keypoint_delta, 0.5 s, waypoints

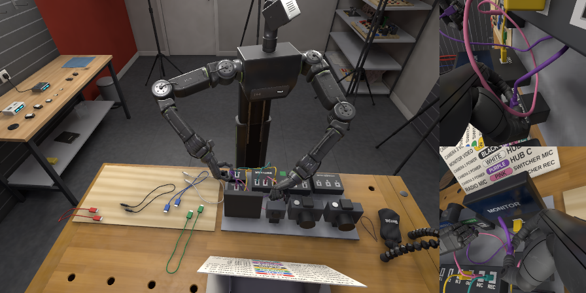R 31 774 670, 92 38 9, -11 47 -87, 3, tips 14 26 91, 16 46 92, 6 37 53, -9 36 47, -18 35 43. L 210 858 567, -14 68 -72, 99 7 -13, 3, tips 17 -27 90, 16 -48 92, 6 -37 53, -9 -36 47, -18 -36 43. Base. Camera 925, -2 68 74, 100 4 0

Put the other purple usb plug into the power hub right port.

R500500500500503495501499503t501513494i503487490m500500500r500500500l501499501 L496497488504504503512507502t500481490i503517489r500500500l500500500 B500501500
